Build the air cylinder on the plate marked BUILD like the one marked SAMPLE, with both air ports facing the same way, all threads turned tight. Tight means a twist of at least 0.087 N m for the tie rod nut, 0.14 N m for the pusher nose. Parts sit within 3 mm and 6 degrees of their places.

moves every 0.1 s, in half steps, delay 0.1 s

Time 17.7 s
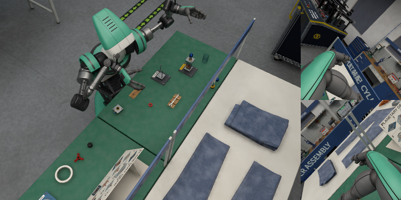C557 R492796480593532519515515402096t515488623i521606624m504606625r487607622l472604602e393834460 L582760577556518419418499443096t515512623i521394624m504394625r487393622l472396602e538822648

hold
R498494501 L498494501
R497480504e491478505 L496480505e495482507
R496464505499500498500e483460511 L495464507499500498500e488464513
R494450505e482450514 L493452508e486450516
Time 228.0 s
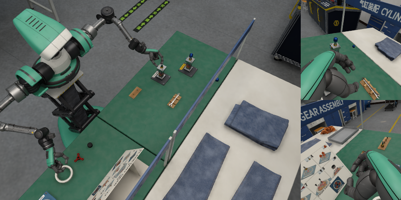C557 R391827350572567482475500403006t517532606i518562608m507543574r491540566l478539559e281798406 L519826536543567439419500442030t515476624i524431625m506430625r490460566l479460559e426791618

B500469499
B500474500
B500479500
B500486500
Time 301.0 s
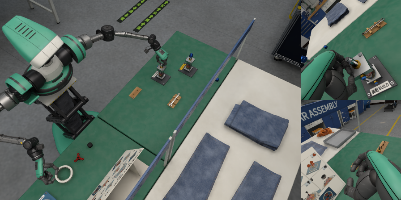C557 R383827338572567481475500403006t517532606i518562608m507543574r491540566l478539559e273798394 L528862568500600500420500560000t517465606i519445608m507455563r490458556l478458551e427812598

L499504498500512500500
hold
hold
L499500498t501494497i501507496
L497498499500496500500t500501500i500501500
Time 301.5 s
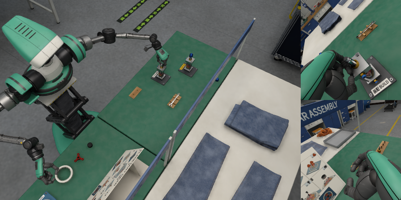C557 R383826338572567481475500403006t517532606i518562608m507543574r491540566l478539559e273798394 L528862568500600500426500568000t517465606i519445608m507455563r490458556l478458551e429816595

L498494501500472500500i500499500
L497490504501446502500t500502500i500498500
L497490504500430500500t500503500i499497500
L497494499500424500500t500503500i499497500
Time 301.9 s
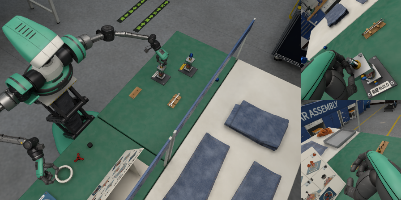C557 R383827338572567481475500403006t517532606i518562608m507543574r491540566l478539559e273798394 L528861569499600501411499545002t517466606i519443608m507455563r490458556l478458551e426806601

L496498497500420500500t500503500i499494499m500501504r500500503l501502502
L498500501500416500500t500501501m500502507r500501504l500501503e501510497
Re500498500 L497500504500410500500m500501509r500503504l501502506
L498498501499404498500i500499500r500501505l500500504
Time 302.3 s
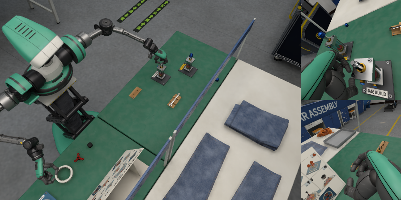C557 R383827338572567481475500403006t517532606i518562608m507543574r491540566l478539559e273798394 L527861569499600501401499486007t517469606i518438607m507457568r490458559l478459553e426808600

L497496499499404498500m500499504l500500502
L495506498500408500500r500500504l500500502
L495506496501414502500m500500502r500500502
L496510493501424502500r500500502
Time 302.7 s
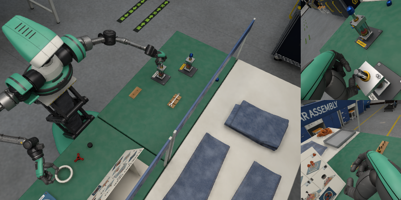C557 R383826339572567481475500403006t517532606i518562608m507543574r491540566l478539559e273798394 L527861570500600499433500426007t517469607i518437607m507456573r490460564l478460557e434822587

L496508493501446502500r500500502l500500501
L497504495501474502500
hold
Ll501501501
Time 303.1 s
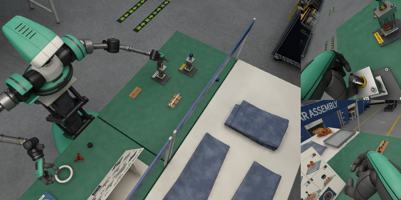C557 R383827338572567481475500403006t517532606i518562608m507543574r491540566l478539559e273798394 L526862568500600500460500408007t517469607i518437607m507457574r490460566l478460559e437825578

L498500501
Lt500495500i500504501
hold
Li500505500
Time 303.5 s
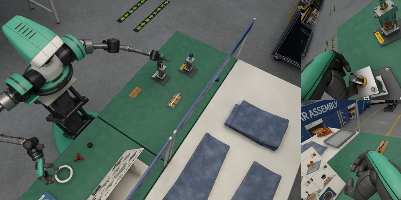C557 R383827338572567481475500403006t517532606i518562608m507543574r491540566l478539559e273798394 L526863568500600500460500408003t517466607i518440608m507457574r490460566l479461559e437825579

Lt501503500i501506500
Li501506499
Li501505500
Lt500498498i500502498
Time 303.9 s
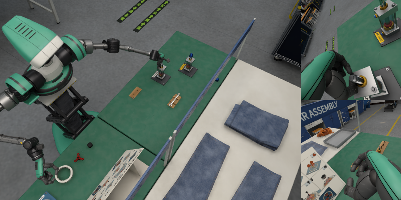C557 R383826338572567481475500403006t517532606i518562608m507543574r491540566l478539559e273798394 L526862569500600500460500408003t518468607i519445608m507457574r490460566l479461559e437825579

Lt500492496i501506496m500500497r500500497l500500498
Lt501488494i502509493
Lt501493497i502507496m500500497r500500497l501500497
L502500499500514500500i501507495m500500497r500500497
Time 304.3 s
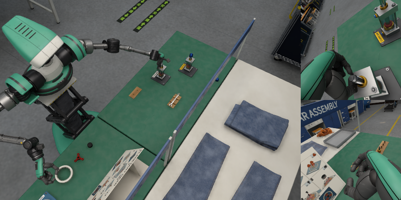C557 R383826338572567481475500403006t517532606i518562608m507543574r491540566l478539559e273798394 L526863569499600500460500408000t517465606i520445608m507457571r490460564l479461557e437825579

L503500501500536500500m500500497r500500497l501499497e483486538
L504502503500554500500t502493496i501509494m500500497r500500497
L505502502500564500500t502492496m500500497r500500497l500500498
L505502502500572500500t502491495i502510494m500500497r500500497l500500498
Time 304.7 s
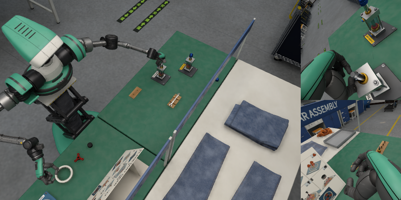C557 R383826338572567481475500403006t517532606i518562608m507543574r491540566l478539559e273797394 L526863569500600500435500424000t517465606i519445608m507457568r490460561l479460554e434822586

L504502500500578500500t502490495i502511493m500500497l500500498
L504504498498582501500m500500497r499499498l500499498
L504504498498586501500m500499498e477416543
L501504497498584501500m500499498r500499499l500499499
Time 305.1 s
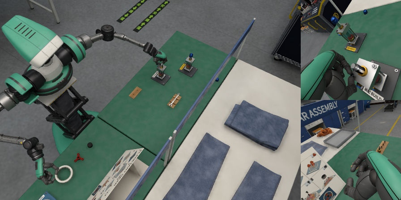C557 R383826339572567482475500403006t517532606i518562608m507543574r491540566l478539559e273797394 L527863569499600500404500473000t517465606i519445607m507457564r490459558l479460552e427812598

L500502496500580500500
L500502496500578500500m500499499r500499499l500499499
L501502497500574500500
L502502499500568500500
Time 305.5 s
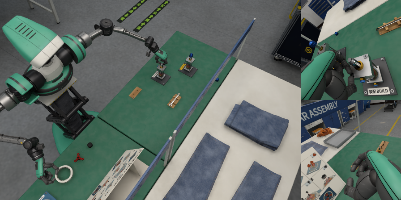C557 R384826339572567481475500403006t517532606i518562608m507543574r491540566l478539559e273798394 L528862569500600501405500533000t517465606i519445608m507455563r490458557l478459551e425802601

L499502498500562500500r500499499
L499502498500548500500
L498502496500524500500
L497502499
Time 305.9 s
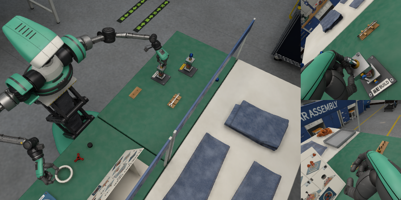C557 R384827338572567481475500403006t517532606i518562608m507543574r491540566l478539559e273798394 L529863568500600500426500567000t517465606i519445608m507455563r490458556l478458551e429815595

hold
hold
L497500499t501495497i501506496
L497496499501496502500t500499500i500501500
L496492502501472502500t500501500i500499500
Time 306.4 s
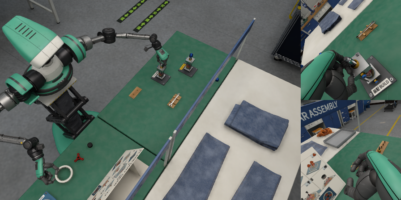C557 R384827338572567481475500403006t517532606i518562608m507543574r491540566l478539559e273798394 L528862568500600500426500567000t517465606i519445608m507455563r490458556l478458551e429815595

L496490505500446500500t500502500i500498500
L496490505500430500500t500503500i500497500
L497494499500424500500t500504500i500498499
L496498497500420500500i499495499m500501503r500501502l500501501
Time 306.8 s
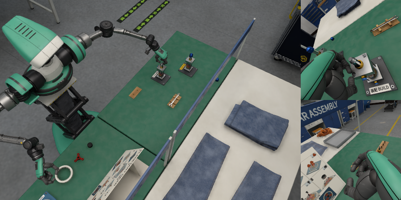C557 R383826339572567481475500403006t517532606i518562608m507543574r491540566l478539559e273798394 L528861569499600501403499525004t517467606i519442608m507455563r490458556l478458551e425801601

L497500499499416498500t500501501i499496500m500501506r500503503l501503503e501514497
L499500503499410498500t501500501r500502506l500502505e508570485
L499498503499404498500m499500506r500501504
L497498499499404498500m499500506r500500503l500500502
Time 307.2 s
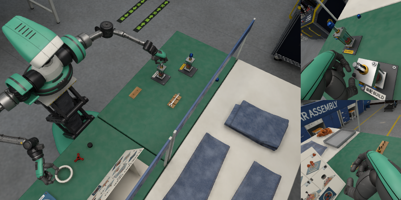C557 R383826338572567481475500403006t517532606i518562608m507543574r491540566l478539559e273798394 L527861570500600500405500468007t517469606i518438608m507456568r490460560l478461555e426806600

L495504496500408500500r500500502l501500502
L496506493501416502500m500500503r500500502
L496508493501424502500r500500502
L496508493501446502500r500500502l500500502
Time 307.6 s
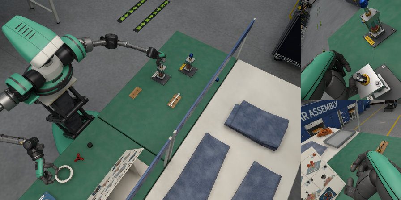C557 R383827338572567481475500403006t517532606i518562608m507543574r491540566l478539559e273798394 L527862569500600500444500417007t518469606i518437608m506456573r490460563l479461557e433822587

L497506495501474502500m500500501r500500502
Ll500500502
L497500499r500500501
hold
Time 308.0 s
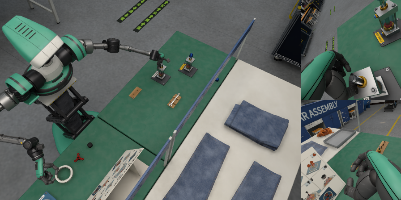C557 R383826338572567481475500403006t517532606i518562608m507543574r491540566l478539559e273798394 L526863569500600500460500408007t518469606i518437608m506457574r490460565l479461559e437825579

Lt500495500i501505500
hold
Li501505500
Lt500502500i500505500
Li500505500
